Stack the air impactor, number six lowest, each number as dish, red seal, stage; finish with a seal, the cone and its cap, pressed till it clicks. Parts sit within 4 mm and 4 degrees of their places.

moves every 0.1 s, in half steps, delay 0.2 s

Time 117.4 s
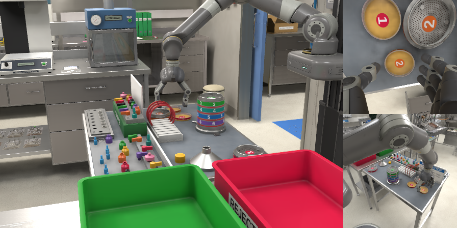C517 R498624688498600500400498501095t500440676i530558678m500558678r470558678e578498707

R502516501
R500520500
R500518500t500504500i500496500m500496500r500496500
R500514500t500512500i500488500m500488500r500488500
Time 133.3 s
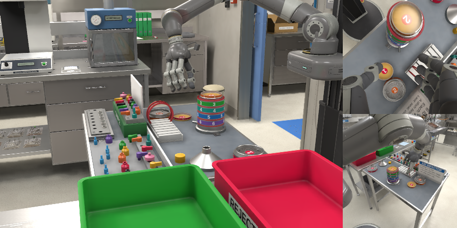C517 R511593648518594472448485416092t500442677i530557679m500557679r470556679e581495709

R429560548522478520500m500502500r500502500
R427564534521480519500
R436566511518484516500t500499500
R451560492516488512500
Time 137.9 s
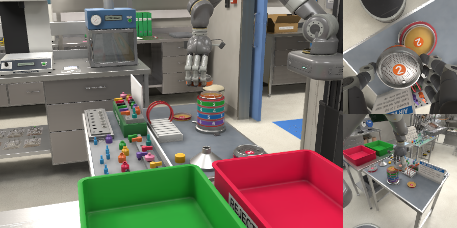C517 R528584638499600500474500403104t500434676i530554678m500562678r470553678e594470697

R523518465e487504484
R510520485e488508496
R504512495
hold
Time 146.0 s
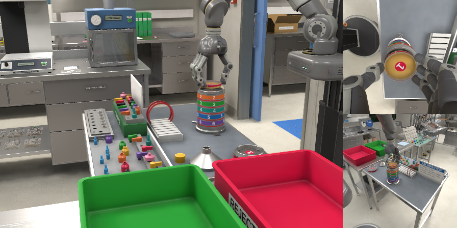C517 R538583624498600499403498475078t500451676i530542678m500552678r470543678e598462685

R502514501
R502516501
R502514501t500508499i500499500m500490499r500498500
R503510500t500503500m500497500r500499500
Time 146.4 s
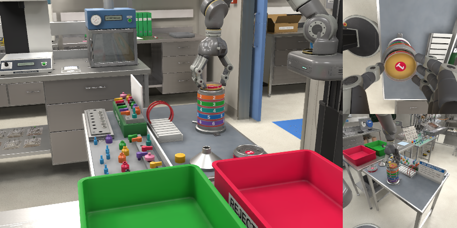C517 R538585624498600499403498475078t500451676i530542678m500552678r470543678e597462685

R501508498t500499500i500501500m500501500r500501500
Rt500498500i500502500m500502500r500502500
Rt500497500i500504500m500503500r500504500
Rt500496500i500505500m500504500r500505500
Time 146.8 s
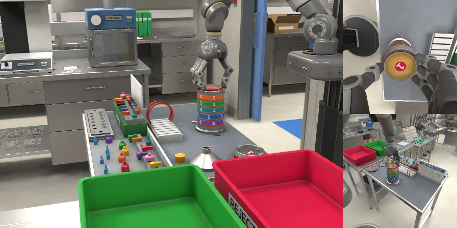C517 R538587624498600499403498475081t500449676i530543678m500553678r470544678e596463685

Rt500490500i500513500m500509500r500512500
Rt500493500m500505500
Rm500501500
R500498500m500497500r500503500
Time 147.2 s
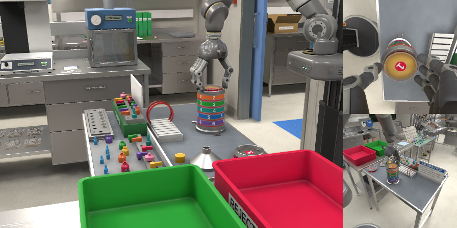C517 R538587624498600499403498475093t500443676i530552678m500560679r470553678e596463685

R500488500
R500476500i500501500
R494458498503502502500
R485444496508502506500t500504500i500495500m500497500r500496500e524476483
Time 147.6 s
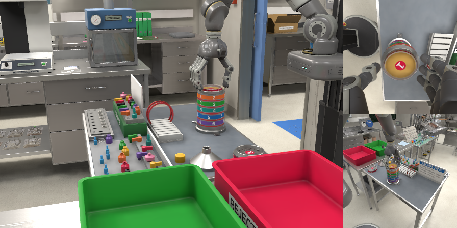C517 R538585624498600499403498475094t500441676i530557678m500558678r470557678e597463685

R469450491514504514500t500512500i500488500m500489500r500488500e513480464
R453466486521508519500t500511500i500488500m500489500r500488500e498488448
R436490481524510524500t500511500i500488500m500489500r500488500e477502436
R430508478526510525500t500511500i500488500m500488500r500488500
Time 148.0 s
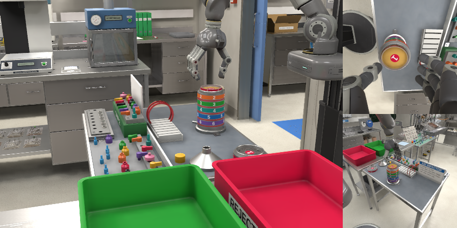C517 R533575623490599507403492477081t500447676i530550678m500552679r470550678e601458681

R429524480526510525500t500511500i500488500m500488500r500488500
R431532481527510527500t500512500i500488500m500488500r500488500
R435540482527510527500t500512500i500488500m500487500r500488500
R438544482527510527500t500513500i500488500m500487500r500488500
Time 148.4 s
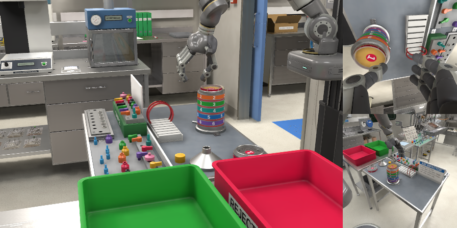C517 R518577619474593526404479482055t500459676i530536678m500538679r470536678e594461666

R438548485526508528500t500512500i500495500m500494500r500495500e451560420
R440552486526508528500t500506500i500495500m500493500r500495500e453568420
R442556490527508527500t500501500i500499500m500498500r500499500e456576414
R443558491527510527500t500504498i500497499m500495498r500496499
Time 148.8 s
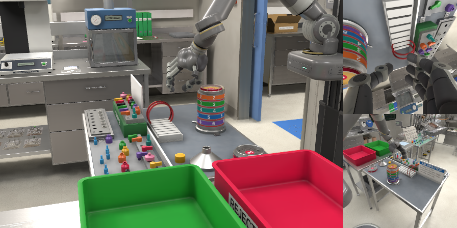C517 R504586616460580546408464484029t500473676i530524678m500526679r470525678e583472649

R444560494527510527500t500501500i500499500m500498500r500499500
R446560498527508527500t500505499i500498500m500497500r500498500
R451558504523506523500t500507498i500497499m500496499r500497499
R457554509516504518500t500509498i500496499r500496499
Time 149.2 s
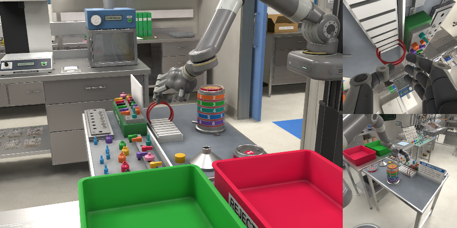C517 R491598614451560563415450482023t500475676i530522678m500521678r470522678e575490630

R470538515511502511500t500498501i500501500m500502500r500501500
R482524516i500502501m500503501r500502501
R493510509
hold
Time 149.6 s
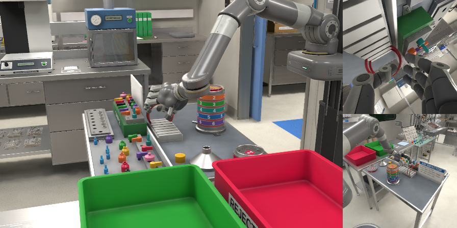C517 R483607616448547571420443479016t500480675i530520677m500519677r470520677e571508619

hold
R495506506
R489510514
R485512519
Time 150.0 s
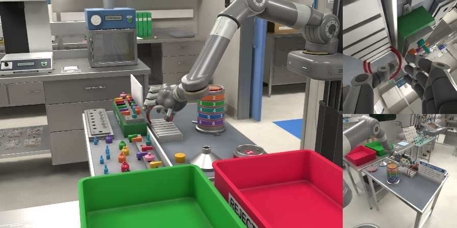C517 R482608617447547571421443479021t500477676i530521678m500521678r470522678e571509619

R486512517t500504500i500496500m500496500r500495500
R489510517t500505500i500495500m500495500
R490508515t500505500i500495500m500495500r500494500
R493506509t500505500i500495500m500495500r500494500
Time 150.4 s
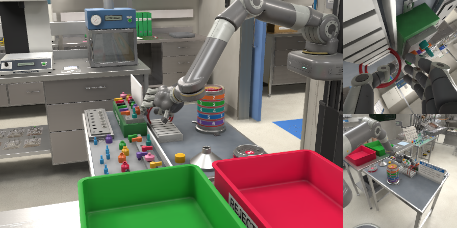C517 R479611621447547571421443479018t500478676i530520678m500519678r470519678e570511621

R496504505t500505500i500495500m500495500r500494500
Rt500505500i500496500m500495500r500494500
Rt500505500i500495500m500495500r500494500
Rt500505500i500495500m500500499r500495500
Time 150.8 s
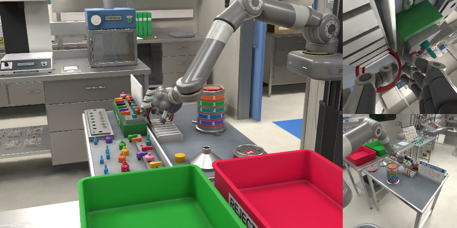C517 R478612623447547571421443479007t500484676i530513678m500514678r470512678e569512622

Rt500500499i500495500m500501499
Rt500502499i500500499m500496499r500499499
Rt500505498i500500499m500493499r500498499
Rt500509497i500499499m500492498r500496498
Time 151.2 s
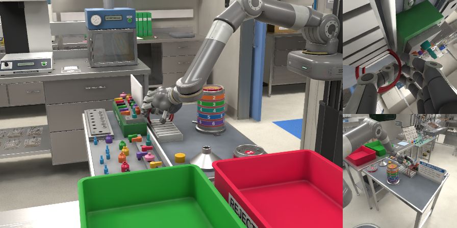C517 R478612623447547571421443479004t500487676i530508678m500514678r470507678e569512622

R500498500t500509496i500498499
R500490500i500497499m500492497e498496506
R500476500m500491497r500498499e501484508
R500456500e507466511
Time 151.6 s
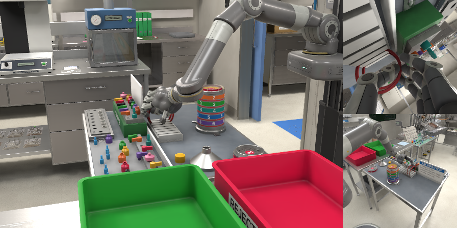C517 R478611623447547571421443479001t500489675i530507677m500513679r470504677e569512622

R502438501496500499500t500506498
R505430504482498496500m500490496
R508428503472496493500
R512432507466494491500
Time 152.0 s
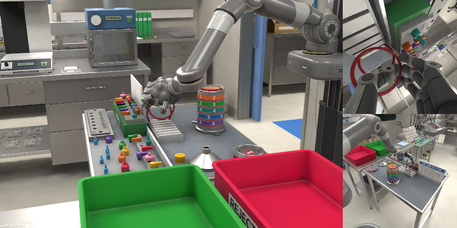C517 R478601622447550569420443480001t500489675i530506676m500513679r470503676e570505624

R516440505465494490500
R520446503465494490500
R525448504465492490500e534434590
R532452505465492490500e538440591
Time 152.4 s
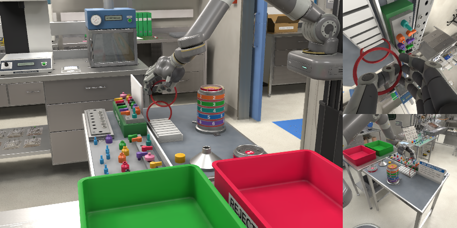C517 R481587623448568552417444490001t500489675i530506676m500513679r470503676e575485640

R536456506465494490500
R539460505465494490500
R542466505465494490500
R546472506463494489500
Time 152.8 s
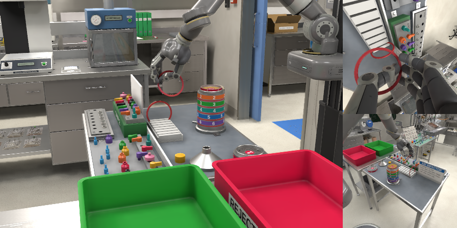C517 R488577623451582530414449499001t500489675i530506676m500513679r470502676e583471659

R551476507463492489500
R551482507465492490500e547480586
R553488506465494490500
R553494506463494489500
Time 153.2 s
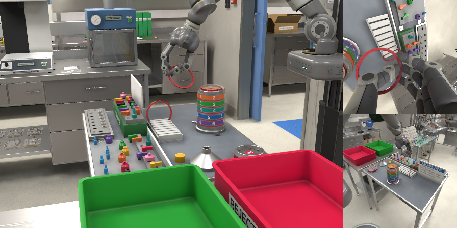C517 R499572624456590505410456507001t500489675i530506676m500513679r470502676e594463675

R553498506463492489500
R553502506465492490500
R552506508463492492500
R552512508462492490500
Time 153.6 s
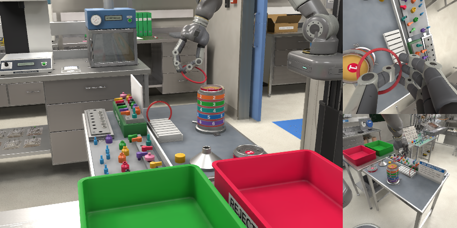C517 R511570625463591479407465513001t500489675i530506676m500513679r470502676e603462693

R551518507463494489500e518574616
R546526506469494491500m500489496e513576600
R540532504475494493500e512568578
R527528501485496496500e504548547
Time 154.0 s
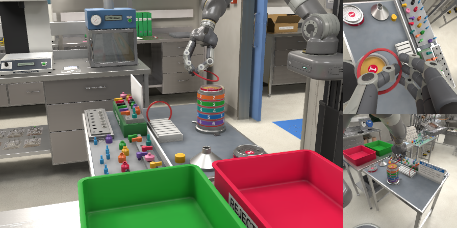C517 R522573626471584455404475516001t500489675i530506676m500513679r470502676e608472715

R513522500494498498500
R504514501
hold
hold
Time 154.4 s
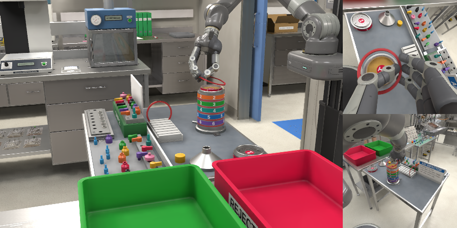C517 R527579626474580446403479515001t500489675i530506676m500513679r470502676e609482726

hold
R500508497503502500500
R498516496506502502500
R501518496
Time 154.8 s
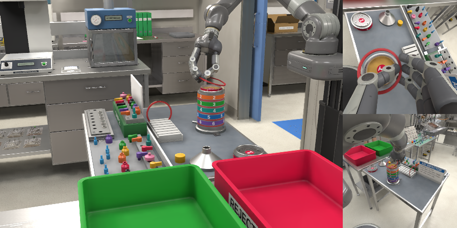C517 R527579626474581447403479516001t500489675i530506676m500513679r470502676e609482727

R501518498
R499516502
R500512500t500505498m500491497
R498508499502500501500t500502499m500497499
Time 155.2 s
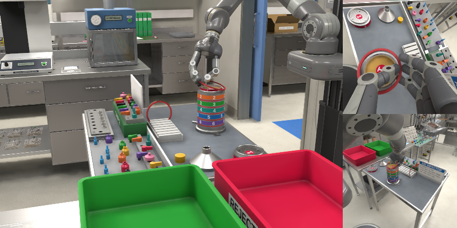C517 R527583626473581449404478516001t500489675i530506676m500513679r470502676e607480724

R497504500t500499500i500501500m500501500r500501500
Rt500498500i500503500m500502500r500503500
Rt500497500i500504500m500503500r500504500
R500500500t500496499i500505500m500504499r500505500
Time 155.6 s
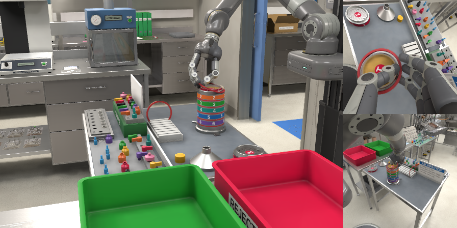C517 R527585626472582449404477515003t500488675i530506676m500514679r470503676e606480723

Rt500489500i500511501m500508499r500514501
Rt500491501i500511502m500506500r500514502
Rt500493501i500509502m500504500r500511502
Rr500506501
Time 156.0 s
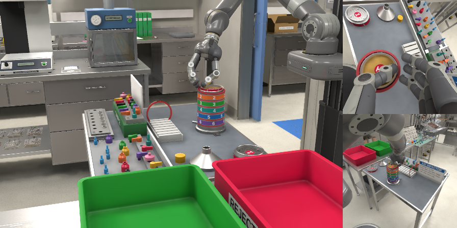C517 R527585626472582449404477515016t500481675i530514677m500520678r470512676e606480723

Rm500500499
R500498500
R500490500i500501500
R501478498
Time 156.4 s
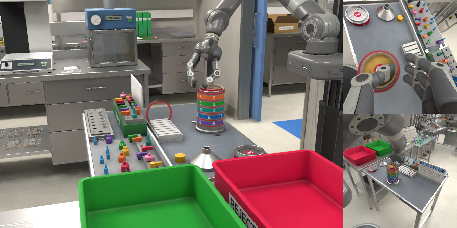C517 R527585626472582449404477515022t500477676i530520678m500522678r470521678e606480723

R502466494
R505462484504500498500
R511470463509500495500
R519484441516500490500e476456430
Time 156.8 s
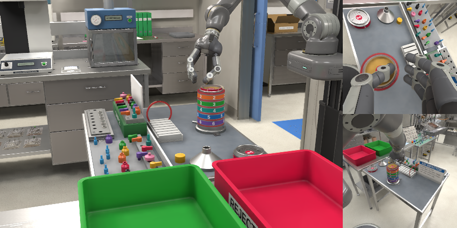C517 R527579625472582450404477515022t500476676i530521678m500522678r470521678e608478723

R526502421523500487500e453468417
R532516411528500484500t500496500i500504500m500504500r500504500e434488412
R531526415528500484500t500487500i500513500m500512500r500513500e430500412
R528528423526500487500t500480500i500520500m500520500r500520500e437500405
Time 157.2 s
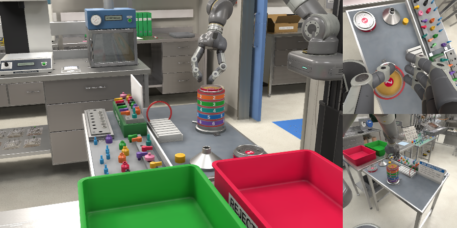C517 R532577612479590462402483513022t500476676i530521678m500522678r470521678e603470709

R528530428526500487500t500475500i500525500m500523501r500522501e445498398
R531532428526500487500t500472499i500525500m500526500r500526500e448506395
R530534427524500486500t500471500i500527500m500528500r500528500e449516396
R530538427524500486500t500477499i500522499m500523499r500523499e452526393
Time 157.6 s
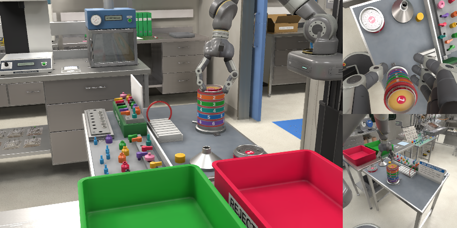C517 R539584595490598481401492510065t500455676i530544678m500544679r470543679e589470688

R534542425524500489500t500485499i500514499e455534389
R537546420516500492500e463536402
R540548420507500498500m500502500e472536419
R539552424t500498500
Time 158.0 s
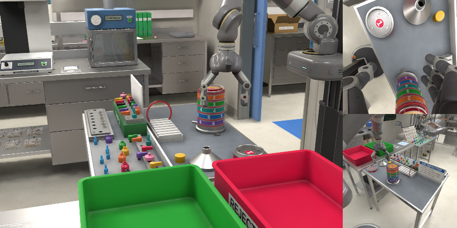C517 R547593579499600498400500510116t500430676i530569678m500569678r470569678e579476665

R540554427r500501500
R541558425
R540560430
R536556442e488544444
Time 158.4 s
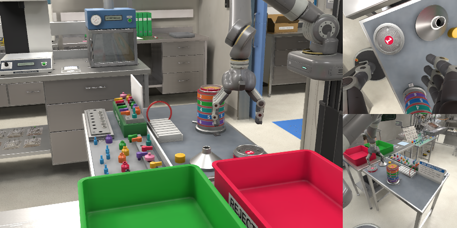C517 R556605562500600500401500510120t500427676i530570678m500571678r470570678e574484647

R529550454
R518538474
R508526486
R504512495
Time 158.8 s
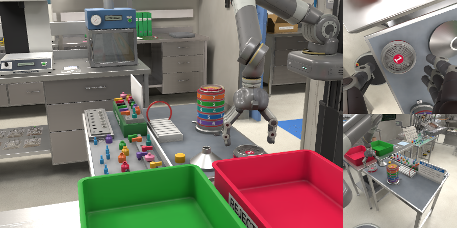C517 R563617551500600501400500510120t500427676i530570678m500571678r470570678e572494634

hold
R500500500
hold
hold
R499508502
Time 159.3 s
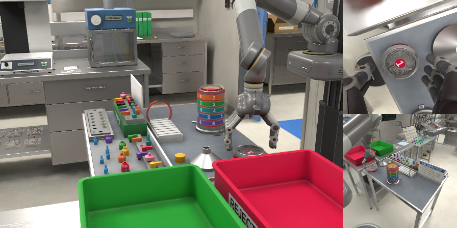C517 R564620549500600500400500510120t500427676i530570678m500571678r470570678e571496631

R498518503
R499526502
R500530500t500504500i500497500m500497500r500497500
R502528501t500512500i500488500m500489500r500488500
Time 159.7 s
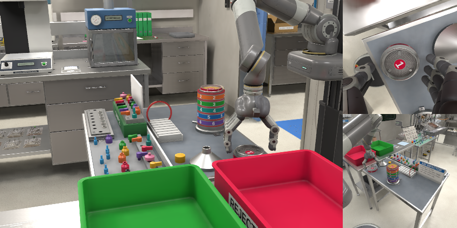C517 R563622550500600500400500510120t500427676i530570678m500571678r470570678e571497631

R500524500t500512500i500487500m500488500r500487500
R500516500t500509500i500494500m500489500r500494500
R500508500t500495500i500495500m500501500r500495500
R500506500t500502501m500495500
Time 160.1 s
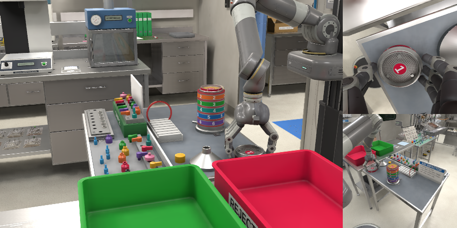C517 R564628550500600500400500510106t500435675i530559678m500564678r470559678e570500629

Rt500514501i500492500m500490500r500492500
Rt500525500i500488500m500485500r500488500
Ri500490500m500486501r500490500
Rt500525498i500485499m500481500r500486499
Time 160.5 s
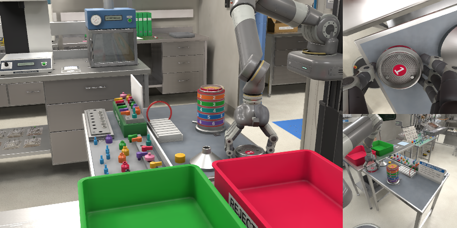C517 R563629550500600500400500510103t500436676i530555678m500562678r470555678e570501629

Rt500523499i500486500
Rt500520500i500488500m500483500r500489500
R500490500t500518500i500490500m500485500r500490500
R500478503t500516500i500491500m500486500r500491500
R500454503t500515500r500492500e504478518
R498432506i500492500m500487500
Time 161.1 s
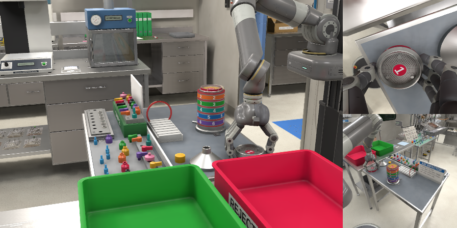C517 R563628549500600500400500510102t500436676i530554678m500561678r470554678e570501629

R492414519t500514500
R491404534i500493499m500488500r500493499
R485404552501500498500e520440562
R479414565t500514500m500489500
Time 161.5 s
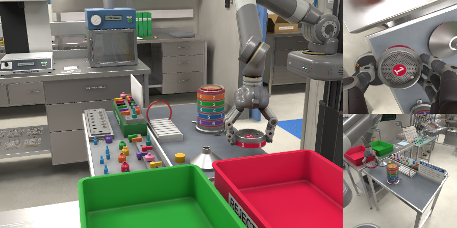C517 R563612552499600499400499510103t500435676i530554678m500561678r470554678e572492634

R475426577t500513500i500494500r500494500
R474434584r500495500
R474442589m500490500e527460579
R470448593t500512501
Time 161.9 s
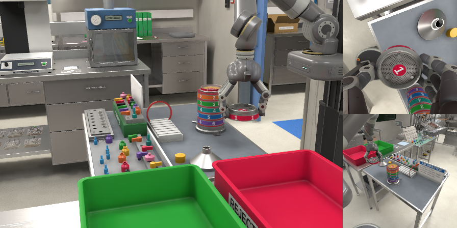C517 R558594567500600500400500510103t500435676i530554678m500561678r470554678e577479649

R467456596
R469460598501498498500
R468466599e534478567
R466472601e532484566
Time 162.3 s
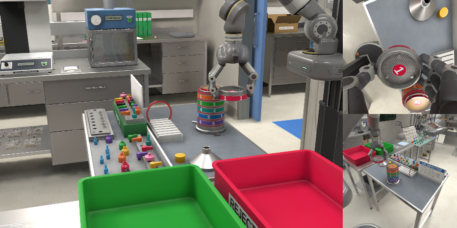C517 R551584588500600499400500509103t500434676i530554678m500561678r470554678e584470667

R464478601e531488560
R465484600
R469496591
R473508576
